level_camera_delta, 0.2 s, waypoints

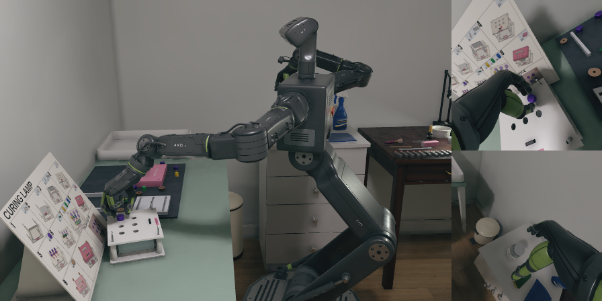R 284 403 2179, -1 100 2, -49 -2 87, 96, tips 15 -12 123, 21 106 124, 4 106 125, -13 107 122, -28 104 102. L -324 568 1170, 1 100 0, 96 -1 27, 24, tips 15 -27 124, 24 -67 125, 6 -66 125, -10 -40 63, -22 -41 56. Base. Camera 661, -1 31 95, 100 2 0

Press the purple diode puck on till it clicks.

R500500500500500500500t500500500i500500500r500500500 L504495499502500494499t500500500i500500500m500500500r500500501l500500502 B500500500
